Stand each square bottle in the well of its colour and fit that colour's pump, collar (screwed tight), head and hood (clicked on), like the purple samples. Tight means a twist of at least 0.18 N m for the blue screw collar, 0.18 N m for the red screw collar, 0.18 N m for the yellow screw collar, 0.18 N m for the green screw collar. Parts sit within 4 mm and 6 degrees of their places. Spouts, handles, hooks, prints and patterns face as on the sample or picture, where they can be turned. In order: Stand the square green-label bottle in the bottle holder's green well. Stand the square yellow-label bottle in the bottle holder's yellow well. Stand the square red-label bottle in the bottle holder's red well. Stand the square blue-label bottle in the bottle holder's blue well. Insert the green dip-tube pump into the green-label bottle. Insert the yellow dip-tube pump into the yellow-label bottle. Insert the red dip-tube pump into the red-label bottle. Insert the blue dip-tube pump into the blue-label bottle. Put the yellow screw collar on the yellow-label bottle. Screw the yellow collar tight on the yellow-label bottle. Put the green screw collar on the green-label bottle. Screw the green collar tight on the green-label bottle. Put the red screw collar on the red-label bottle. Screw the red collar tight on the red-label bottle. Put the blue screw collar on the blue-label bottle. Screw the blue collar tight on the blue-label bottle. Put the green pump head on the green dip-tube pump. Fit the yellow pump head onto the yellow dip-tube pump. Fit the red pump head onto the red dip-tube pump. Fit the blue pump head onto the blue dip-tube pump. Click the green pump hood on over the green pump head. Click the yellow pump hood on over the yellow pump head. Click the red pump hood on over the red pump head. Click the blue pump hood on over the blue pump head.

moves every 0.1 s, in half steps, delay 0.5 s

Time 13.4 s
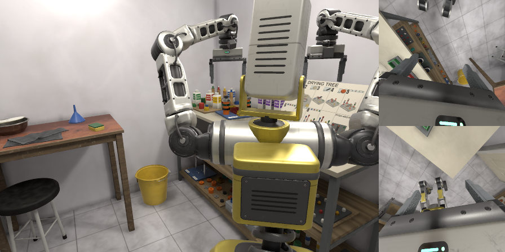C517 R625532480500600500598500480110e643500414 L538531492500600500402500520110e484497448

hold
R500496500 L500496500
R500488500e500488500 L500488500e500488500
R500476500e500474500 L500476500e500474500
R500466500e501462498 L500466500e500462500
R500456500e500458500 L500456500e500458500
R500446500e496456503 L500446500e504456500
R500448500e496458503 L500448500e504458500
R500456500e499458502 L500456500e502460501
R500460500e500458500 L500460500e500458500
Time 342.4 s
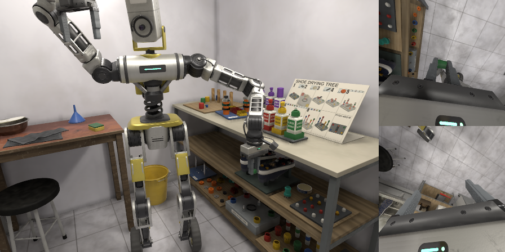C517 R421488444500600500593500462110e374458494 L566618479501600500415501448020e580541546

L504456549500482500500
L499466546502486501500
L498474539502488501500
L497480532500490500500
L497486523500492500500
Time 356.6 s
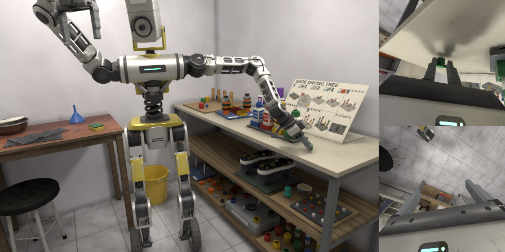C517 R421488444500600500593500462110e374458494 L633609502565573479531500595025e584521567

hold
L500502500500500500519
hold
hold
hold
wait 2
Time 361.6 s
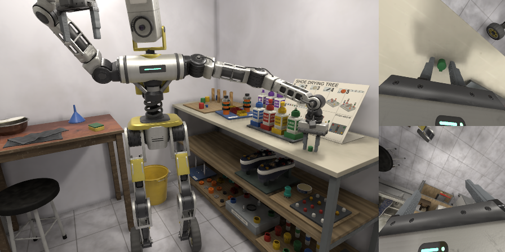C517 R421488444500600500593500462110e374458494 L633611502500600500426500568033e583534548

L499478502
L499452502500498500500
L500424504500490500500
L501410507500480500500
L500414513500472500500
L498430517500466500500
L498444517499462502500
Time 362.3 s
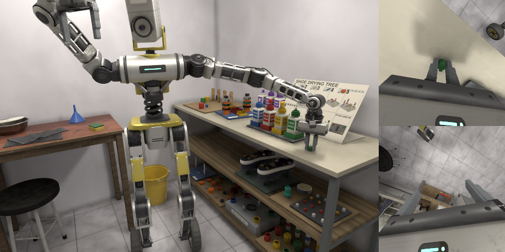C517 R421488444500600500593500462110e374458494 L633608502500600500426500567018e583531550

L498454517499462502500
L500464518500462500500
L500470518500462500500
L499472520500462500500
L497474519500462500500
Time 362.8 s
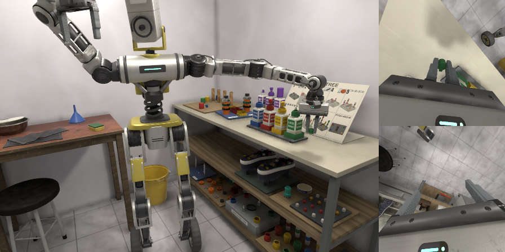C517 R421488444500600500593500462110e374458494 L633588505500600500413500549018e585522558

L498478517500462500500
L498482517502462501500
L498484517502462501500
L500484518500462500500
L499486520500460500500
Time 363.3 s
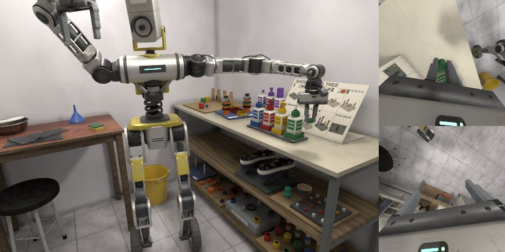C517 R421488444500600500593500462110e374458494 L633579510500600500401500515018e585518564

L499486520500462500500
L500488518500462500500
L498488517500462500500
L498490517500462500500
L498490517500462500500
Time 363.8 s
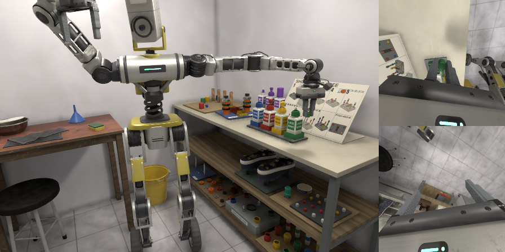C517 R421488444500600500593500462110e374458494 L632574514500600500402500480018e584515568

L500492518500462500500
L499492520500462500500
L499492520500460500500e496494516
L498492517500460500500e497500514
L498492517500462500500e494494515
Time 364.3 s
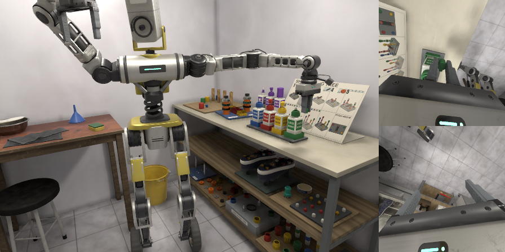C517 R421488444500600500593500462110e374458494 L632571519500600500415500447018e583512573

L500492518500462500500e494492515
L500492518500462500500
L500492518500462500500
L497494519500462500500
L497494519500462500500
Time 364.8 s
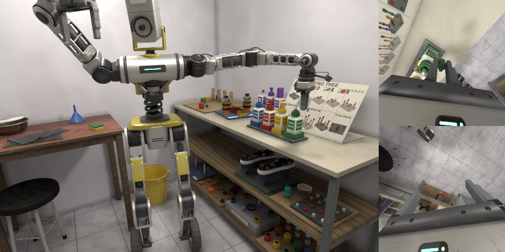C517 R421488444500600500593500462110e374458494 L631569524500600500440500420018e582510577

L500494518500462500500
L500494518500462500500
L497494519500462500500
L497494519500462500500
L498494517500462500500
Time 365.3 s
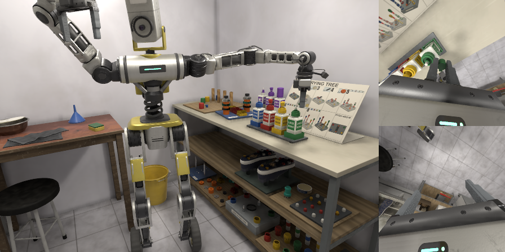C517 R421488444500600500593500462110e374458494 L631567529500600500471500404018e580508581

L500494518499462502500
L500496518500462500500
L500498518500462500500
L498502517500464500500
L499506515500466500500
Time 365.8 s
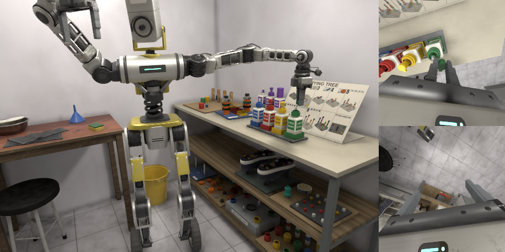C517 R421488444500600500593500462110e374458494 L631565534500600500507500400018e578505584

L499510511500478500500
L500512504
L500508500
hold
L500502500
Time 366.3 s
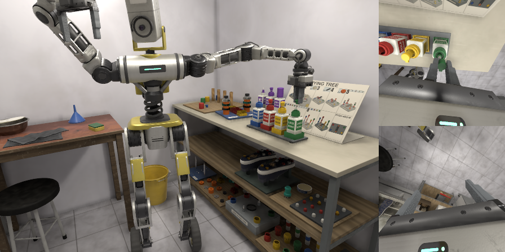C517 R421488444500600500593500462110e374458494 L630565538500600500540500408018e577503587

hold
hold
hold
L499512497e503510499
L499526497
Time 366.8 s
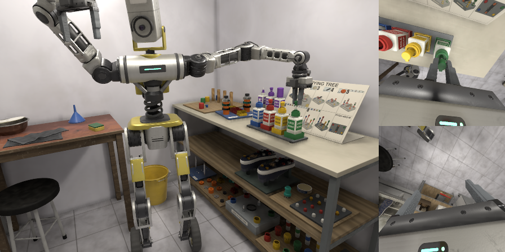C517 R421488444500600500593500462110e374458494 L630567539500600500546500411018e577503587

L499532497
L500536500
L503546499
L503548499
L502542501
hold
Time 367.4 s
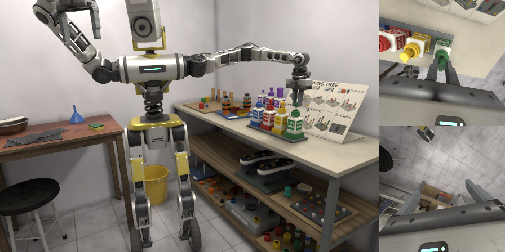C517 R420488444500600500593500462110e374458494 L630569539500600499546499411019e577504587

hold
hold
L502518501
L500506500
L500502500
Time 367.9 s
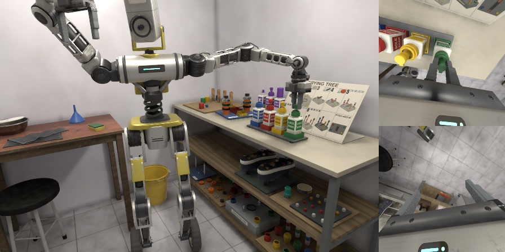C517 R420488444501600500593499462110e374458494 L630572539501600499546498411019e577505587

L498500499502500501517
hold
hold
hold
hold
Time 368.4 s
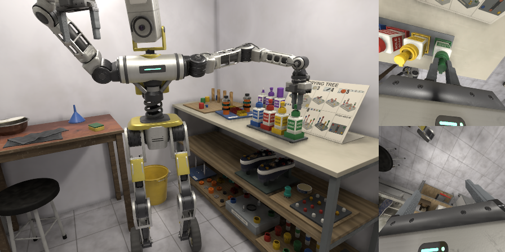C517 R421488444500600500593500462110e374458494 L630573539500600500546500411019e577505587

hold
L500478500
L500458500500502500500
L493452501500508500500
L482460500500514500500
L474474498500524500500
L468484497500534500500
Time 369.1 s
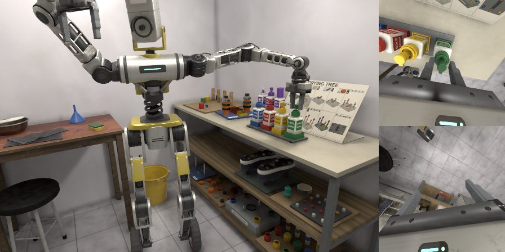C517 R421488444500600500593500462110e374458494 L630572539500600500546500411036e577504587

L463494497499538502500e490500520
L462498499499538502500
L462500499500538500500
L462502499500536500500
L462502496500536500500
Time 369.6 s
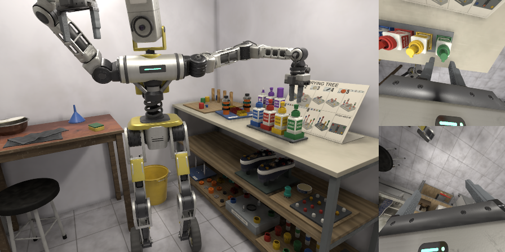C517 R421488444500600500593500462110e374458494 L626562539500600500533500406036e575501590

L463502497500536500500
L468502497500534500500
L471502499499530502500
L483502498
L494500499500506500500
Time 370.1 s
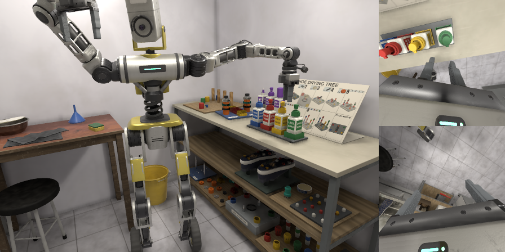C517 R421488444500600500593500462110e374458494 L616562538500600500499500400036e571500595

hold
hold
B500500499
B500500491
B500500477
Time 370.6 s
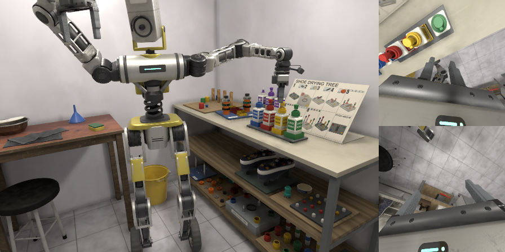C517 R421488444500600500593500462110e374458494 L609562537500600500476500403036e570499598

R498500499 B500500461
L499500497 B500500447
R497500501 B500500437
R497500501 L499500497 B500500431
B500500430
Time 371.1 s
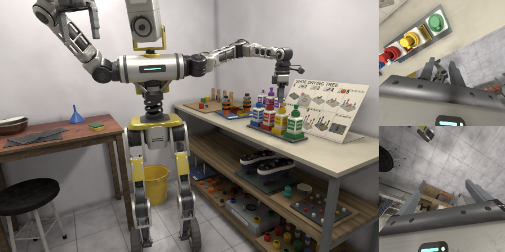C517 R418488445500600500591500459110e373458496 L608562533500600500472500404036e571499594

B500500433
B500500440
B500500451
B500500465
R503500499 L501502503 B500500482
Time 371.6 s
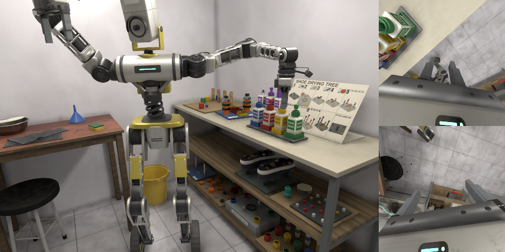C517 R393488457500600500580500440110e361458516 L599562498500600500451500413036e577499566

B496500495
R504500497 L503500504 B486500501
B472500501
B458500500
B448500500
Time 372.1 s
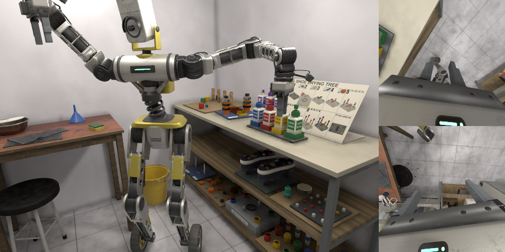C517 R378488467500600500569500428110e356458532 L587562475500600500438500422036e577499546

R500498504 B441500500
B437500500
L500500500 B437500500
B441500500
B448500500
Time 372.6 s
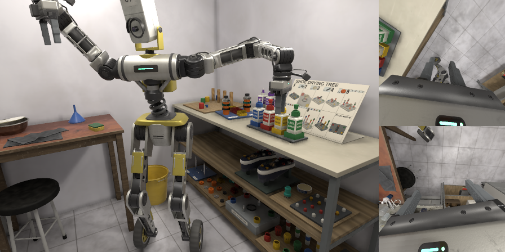C517 R382488483500600500569500428110e359458547 L591562492500600500438500422036e580499563

B458500500
B470500500
B484500500
B495500502
B501500506
